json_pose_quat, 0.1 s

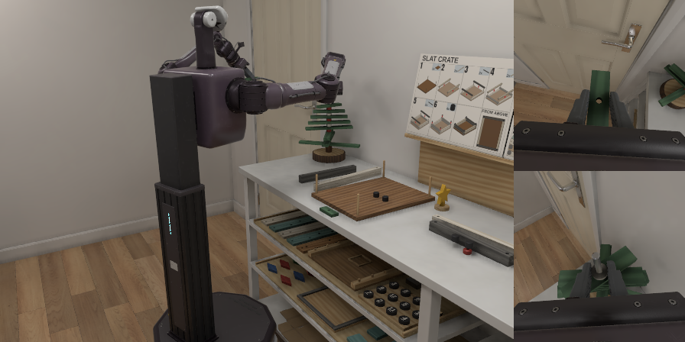R 754 -33 287, 54 46 -71, 64 -77 0, 22. L 666 406 387, 70 -12 -71, -18 -98 0, 29. Base. Camera -1064 -1387 668, 67 68 -30, 71 -71 -4
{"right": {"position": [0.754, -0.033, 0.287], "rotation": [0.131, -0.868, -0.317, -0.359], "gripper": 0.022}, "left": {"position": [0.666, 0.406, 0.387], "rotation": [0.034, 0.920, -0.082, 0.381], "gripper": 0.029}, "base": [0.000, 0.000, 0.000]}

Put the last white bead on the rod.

{"right": {"rotation": [0.132, -0.868, -0.316, -0.360], "gripper": 0.043}, "left": {"position": [0.666, 0.405, 0.387], "gripper": 0.000}}
